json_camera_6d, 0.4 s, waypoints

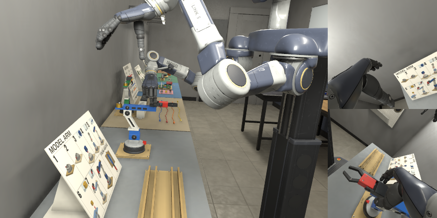R -52 -35 1319, 0 97 24, -1 24 -97, 51, tips 15 13 125, 23 80 126, 6 79 126, -10 41 58, -22 40 53. L -117 -163 732, -26 94 22, 96 22 16, 96, tips 15 12 123, 21 -106 124, 4 -106 125, -13 -107 122, -28 -104 102. Base. Camera 1378, 5 -97 -25
{"right": {"position": [-0.052, -0.035, 1.319], "rotation": [1.000, 0.008, -0.013, -0.015, 0.239, -0.971], "gripper": 0.051, "thumb": [0.015, 0.013, 0.125], "index": [0.023, 0.080, 0.126], "middle": [0.006, 0.079, 0.126], "ring": [-0.010, 0.041, 0.058], "little": [-0.022, 0.040, 0.053]}, "left": {"position": [-0.117, -0.163, 0.732], "rotation": [-0.100, -0.255, 0.962, 0.962, 0.223, 0.159], "gripper": 0.096, "thumb": [0.015, 0.012, 0.123], "index": [0.021, -0.106, 0.124], "middle": [0.004, -0.106, 0.125], "ring": [-0.013, -0.107, 0.122], "little": [-0.028, -0.104, 0.102]}, "base": [0.000, 0.000, 0.000]}

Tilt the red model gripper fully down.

{"right": {"position": [-0.045, -0.043, 1.319], "rotation": [1.000, 0.008, -0.013, -0.014, 0.239, -0.971], "gripper": 0.052, "thumb": [0.015, 0.013, 0.125], "index": [0.023, 0.081, 0.126], "middle": [0.006, 0.081, 0.125], "ring": [-0.010, 0.041, 0.063], "little": [-0.021, 0.039, 0.059]}, "left": {"position": [-0.117, -0.163, 0.731], "rotation": [-0.100, -0.256, 0.962, 0.962, 0.223, 0.159], "gripper": 0.096, "thumb": [0.015, 0.012, 0.123], "index": [0.021, -0.106, 0.124], "middle": [0.004, -0.106, 0.125], "ring": [-0.013, -0.107, 0.122], "little": [-0.028, -0.104, 0.102]}, "base": [0.001, 0.001, 0.000]}
